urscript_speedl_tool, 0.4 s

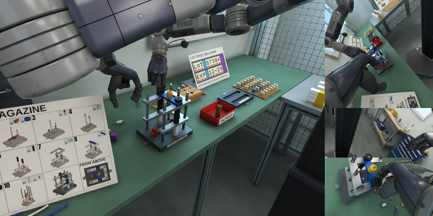R 14 406 826, 0 100 -1, -5 -1 -100, 23, tips 15 28 124, 24 66 125, 6 65 124, -10 40 64, -22 40 58. L -95 327 575, 0 100 0, -76 0 -65, 50, tips 16 -15 124, 23 -79 125, 6 -79 125, -10 -40 66, -22 -39 60. Base. Camera 608, 3 52 86, 100 -5 0

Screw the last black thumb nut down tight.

speedl(in_tool([0.000, -0.001, 0.003, 0.01, -0.01, 1.01]), a=5) # right
rq_move(237) # right
set_thumb([-0.003, -0.028, 0.016]) # right
set_index([0.002, 0.012, 0.007]) # right
set_middle([0.002, 0.012, 0.008]) # right
set_ring([0.000, 0.000, -0.010]) # right
set_little([0.002, 0.001, -0.006]) # right
speedl(in_tool([0.000, 0.001, 0.000, 0.00, 0.00, 0.00]), a=5) # left
rq_move(123) # left
set_thumb([0.000, 0.000, 0.000]) # left
set_index([0.000, 0.000, 0.000]) # left
set_middle([0.000, 0.000, 0.000]) # left
set_ring([0.000, 0.000, 0.000]) # left
set_little([0.000, 0.000, 0.000]) # left
set_base([0.000, 0.000, 0.000])
